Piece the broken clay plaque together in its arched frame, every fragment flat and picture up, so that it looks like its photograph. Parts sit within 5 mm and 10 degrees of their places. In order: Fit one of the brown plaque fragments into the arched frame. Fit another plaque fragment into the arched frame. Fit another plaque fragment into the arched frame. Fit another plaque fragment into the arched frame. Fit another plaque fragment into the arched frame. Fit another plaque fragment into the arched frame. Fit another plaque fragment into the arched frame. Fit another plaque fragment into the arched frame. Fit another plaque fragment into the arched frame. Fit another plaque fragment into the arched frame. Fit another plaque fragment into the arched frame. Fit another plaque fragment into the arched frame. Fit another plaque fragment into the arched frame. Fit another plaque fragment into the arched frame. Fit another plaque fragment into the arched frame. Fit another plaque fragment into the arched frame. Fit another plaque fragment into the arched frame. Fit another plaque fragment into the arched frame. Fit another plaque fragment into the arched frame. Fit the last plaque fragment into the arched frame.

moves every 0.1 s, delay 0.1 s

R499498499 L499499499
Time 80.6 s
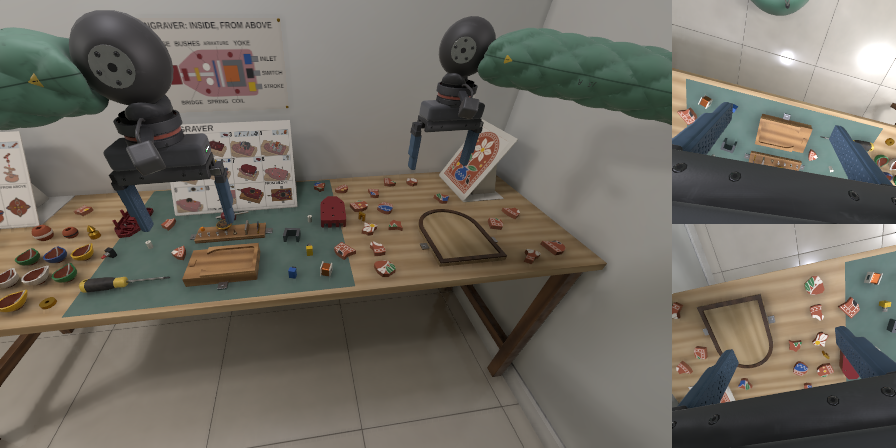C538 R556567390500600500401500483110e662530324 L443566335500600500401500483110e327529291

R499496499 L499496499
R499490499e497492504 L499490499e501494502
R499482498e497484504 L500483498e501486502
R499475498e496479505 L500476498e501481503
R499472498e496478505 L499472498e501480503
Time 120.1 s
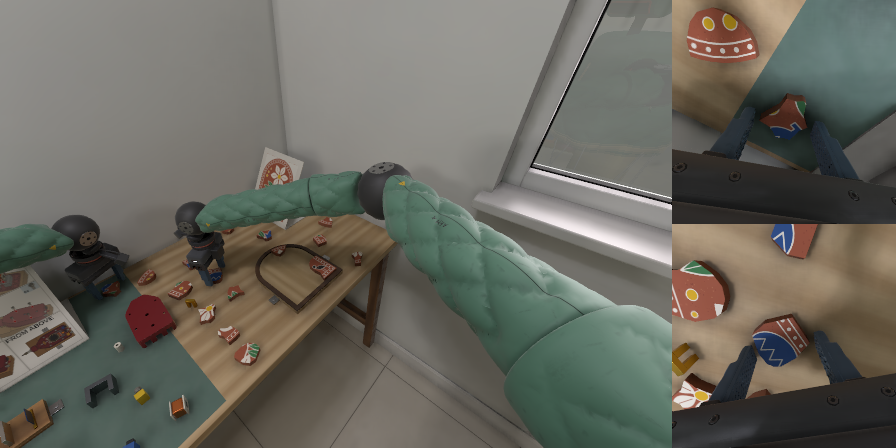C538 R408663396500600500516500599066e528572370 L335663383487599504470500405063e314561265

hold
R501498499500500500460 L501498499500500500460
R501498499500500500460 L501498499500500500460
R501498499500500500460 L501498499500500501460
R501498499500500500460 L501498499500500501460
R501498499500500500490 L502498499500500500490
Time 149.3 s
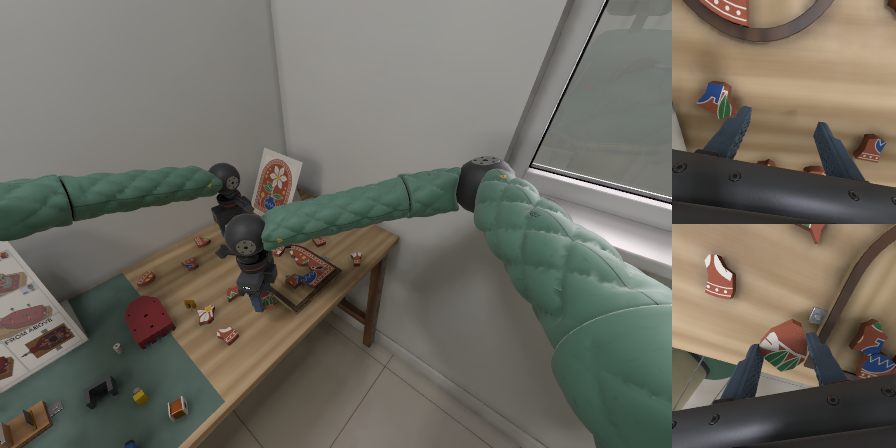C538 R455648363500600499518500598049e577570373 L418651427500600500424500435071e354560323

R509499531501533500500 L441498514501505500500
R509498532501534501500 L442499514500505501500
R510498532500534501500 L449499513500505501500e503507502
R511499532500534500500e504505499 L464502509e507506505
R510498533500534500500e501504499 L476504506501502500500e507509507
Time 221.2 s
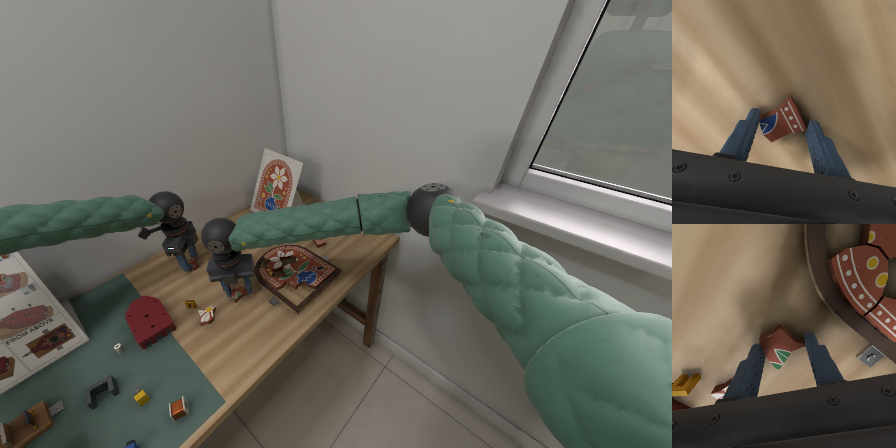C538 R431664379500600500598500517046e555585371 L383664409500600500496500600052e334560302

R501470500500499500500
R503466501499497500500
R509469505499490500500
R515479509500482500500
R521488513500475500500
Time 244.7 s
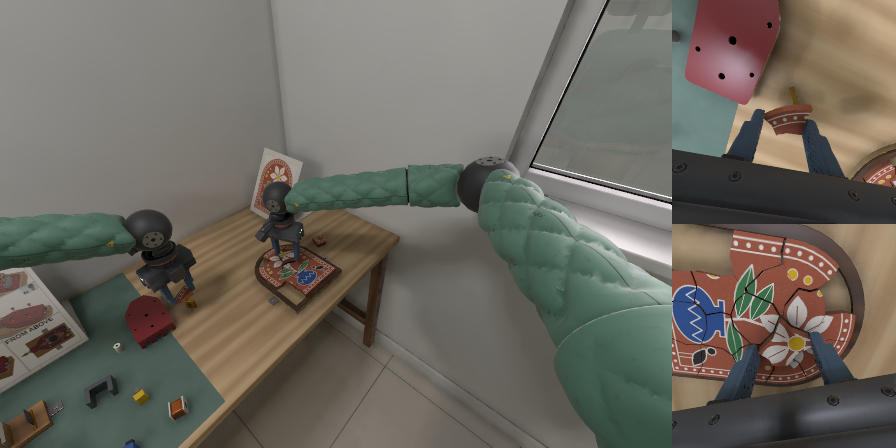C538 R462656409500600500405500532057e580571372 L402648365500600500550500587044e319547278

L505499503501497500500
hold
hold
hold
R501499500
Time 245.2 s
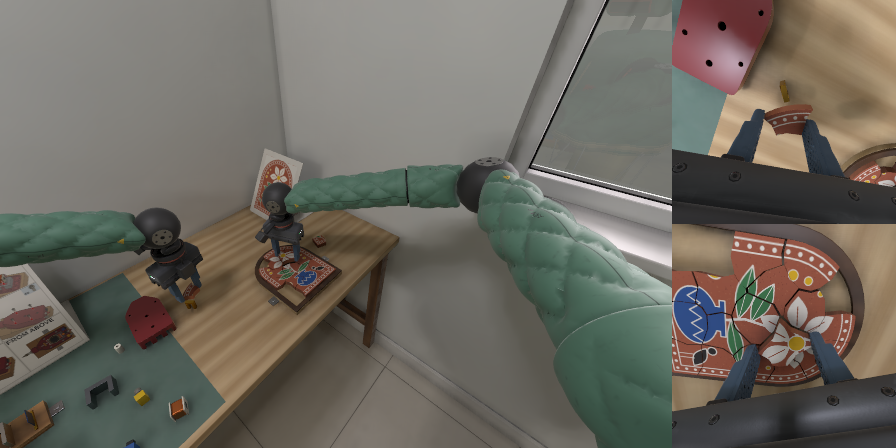C538 R462656410500600500405500532057e580571373 L404648367500600500546500589044e321547283

hold
hold
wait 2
R501501499
R501505499500501500500
R501506499
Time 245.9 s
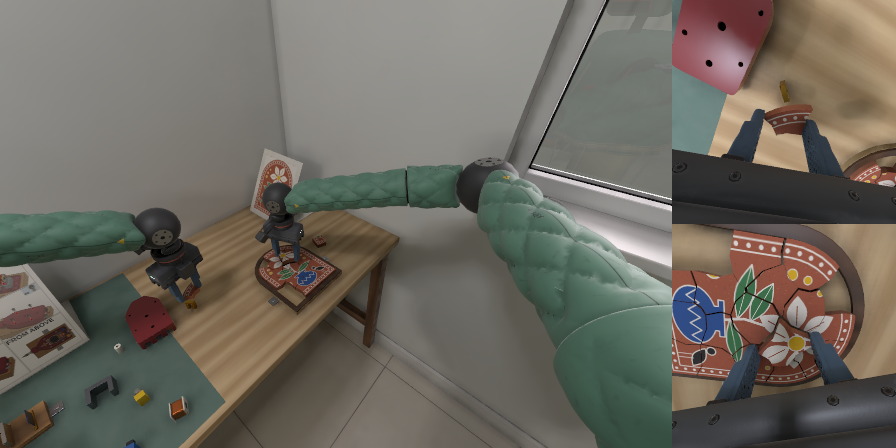C538 R462657410500600500405500532057e579571373 L404648367500600500546500589044e321547283

R501505499
R501503499
R501502498
hold
R501499499500500501510
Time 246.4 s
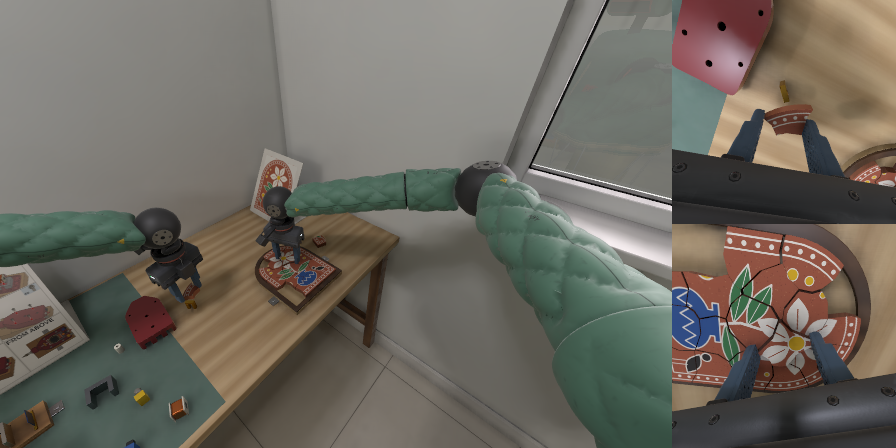C538 R462660410500600500405500532057e579572373 L404648367500600500546500589044e321547283

R501499500500500501505
R501499499
hold
hold
hold
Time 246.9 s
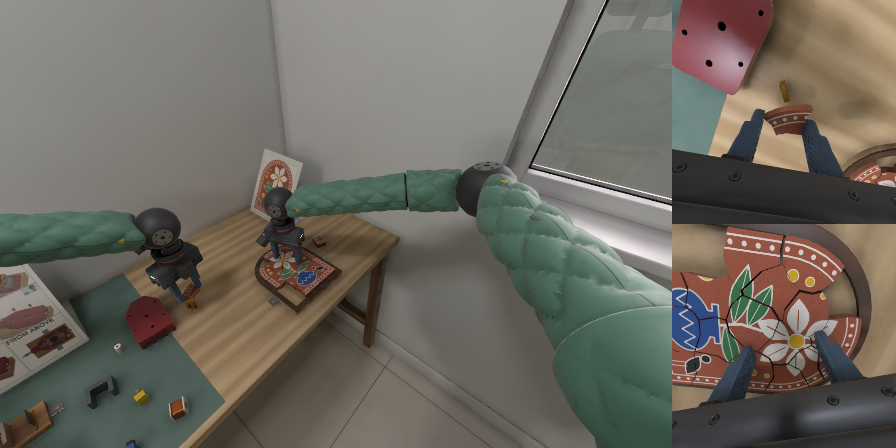C538 R462660410500600500405500532066e579573373 L404648367500600500546500589044e321547283

hold
hold
R501491499
R502483500
R504477503500502500500 L504498502
R509477508500504500508 L508498506
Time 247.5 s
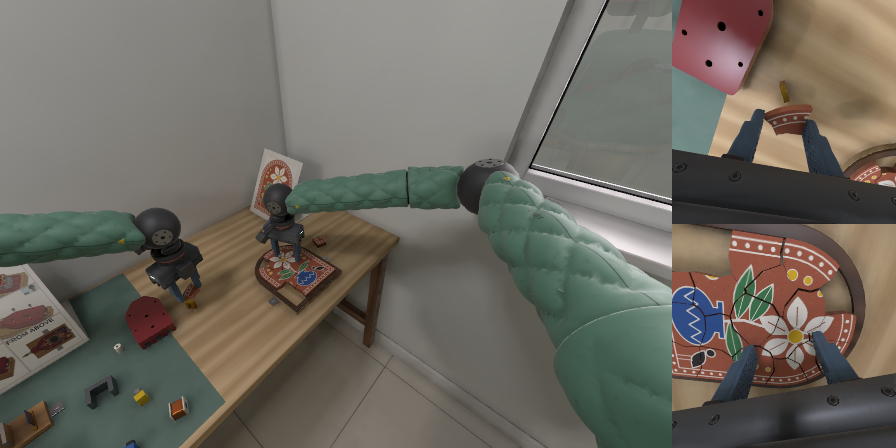C538 R462656410500600500405500533062e580571373 L404649367500600500546500589044e321547283

R519484520500510500500 L519498517
R529493532500516500500 L531499528e525502541
R537499540500520500500e509503498 L542499538e536502553
R541499545500523500500e509501498 L548498544500500500500e541503556
R542497547500524500500 L550497546e545505556
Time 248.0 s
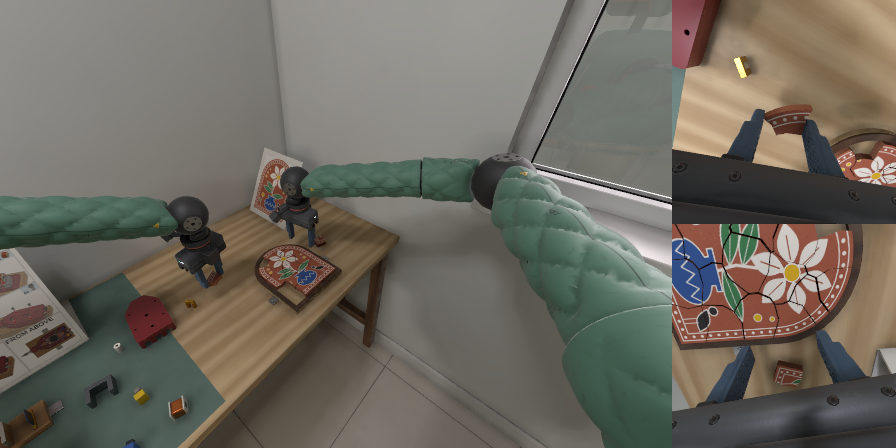C538 R475651424500600500416500555070e586568372 L418648381500600500546500589044e330547297

R540499545500523500500 L548499544e545509551
R537497541501521500500 L544501540e545509546
R532497534501518500500 L538505535
R521499521501512500500 L527511524
R511497512501506500500 L516513514
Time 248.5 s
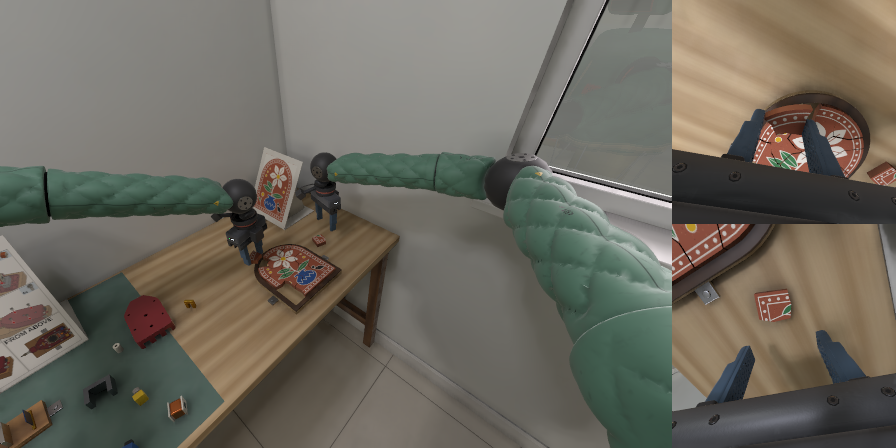C538 R493650445500600500443500582070e592567370 L440650402500600499546501589044e351548320

R504498503 L506513505
R501498500500501500500 L501509500
L500504499
hold
L500499499
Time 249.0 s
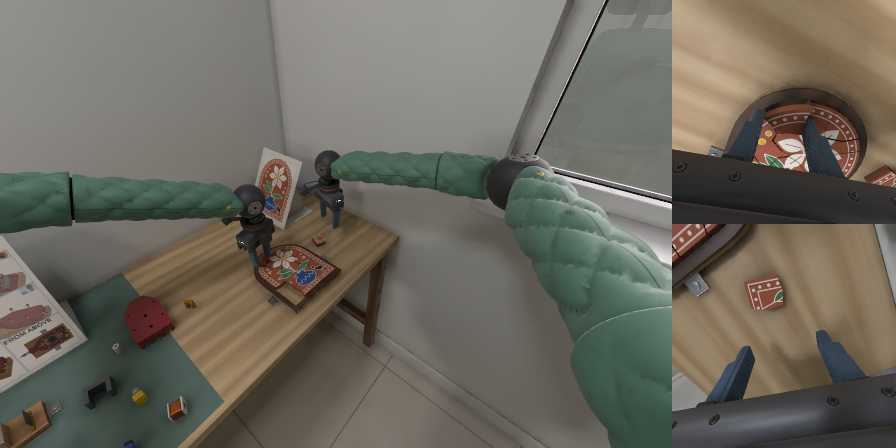C538 R494650447500600500446500584070e593567370 L443655404500600500546500589044e356552324

hold
hold
hold
R499498499
L499498499
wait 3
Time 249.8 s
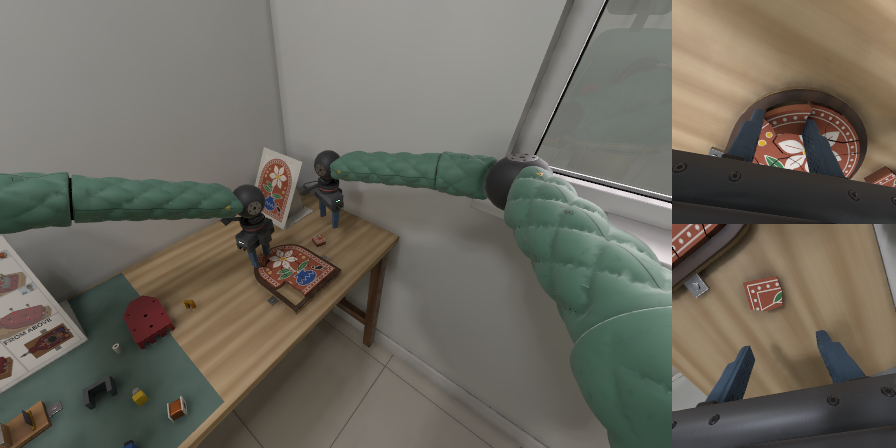C538 R494650447500600500446500584070e592567370 L442655404500600500546500589044e355552324

L501499499
hold
L501500499
L501500499
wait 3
L501499499
L501501499
L500503499
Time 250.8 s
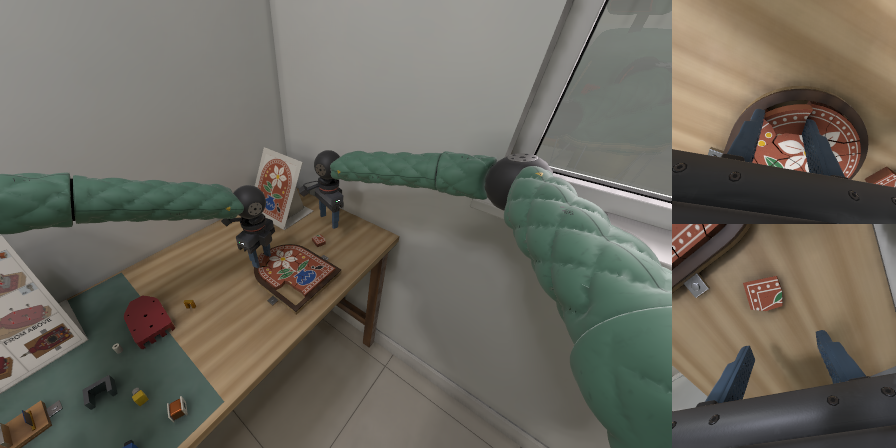C538 R494650447500600500446500584070e592567370 L442656404500600500546500589044e356552324

L500504499
L500505499
L500504499
L500502499
hold
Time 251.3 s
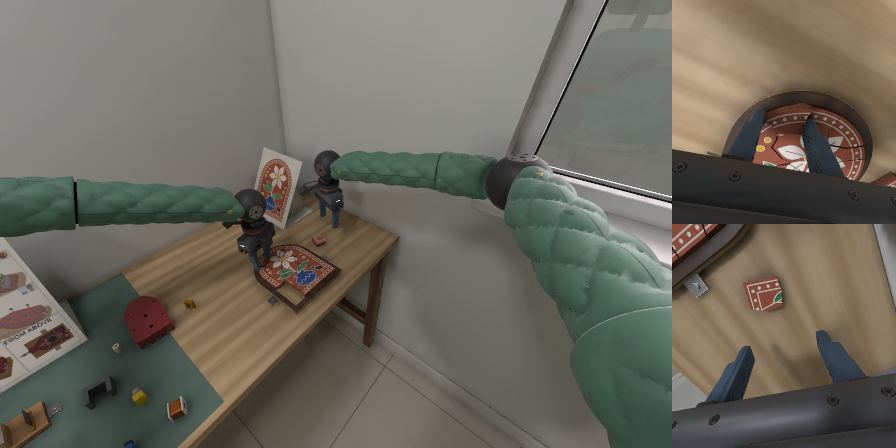C538 R494650447500600500446500584070e592567370 L442659404500600500546500589044e356554325

L501499499500501500510
L501498499500501500506
L500498499500500500500
hold
hold
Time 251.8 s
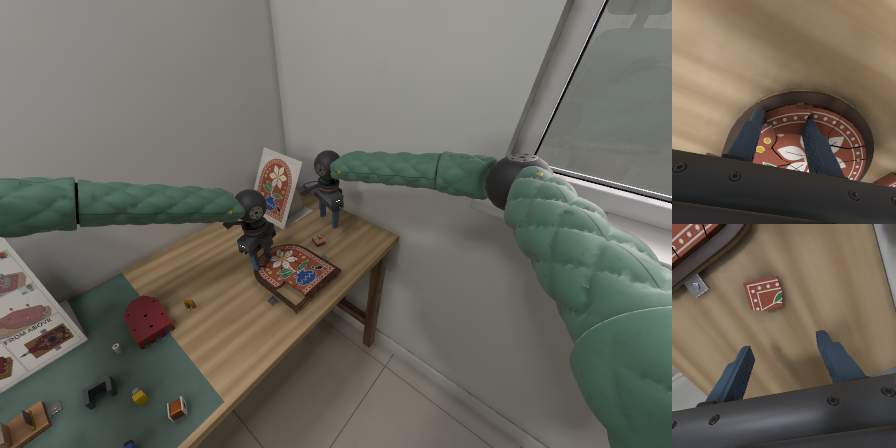C538 R494650447500600500446500584070e592567370 L442659404500600500546500589044e356554325

hold
hold
hold
R498498497 L500491498
R496498494 L500483497
R491498488 L496477494500501500500
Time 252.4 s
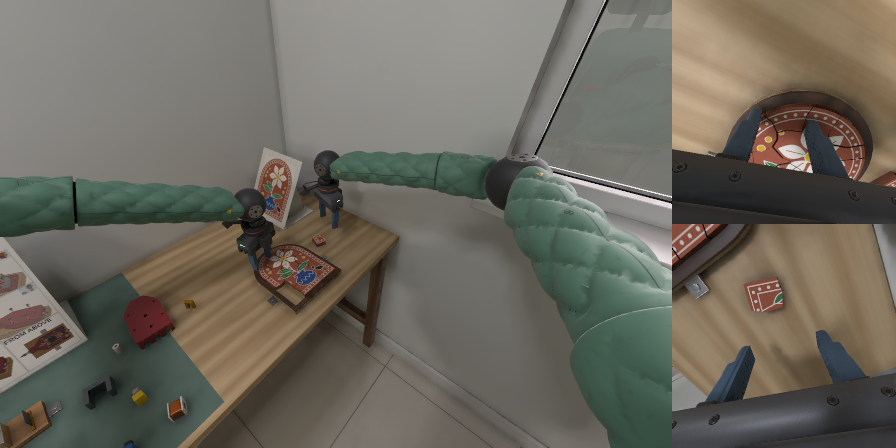C538 R493650447500600500446500584070e592567370 L442657404500600500546500589050e356554324

R486499483 L490478487500503500530
R482500480 L478484475500505500500e480494483
R483500480 L467494462500507500500e472496474
R486503484 L458498452500508500500e464498464
R491508489 L454500447500509500500e459502456
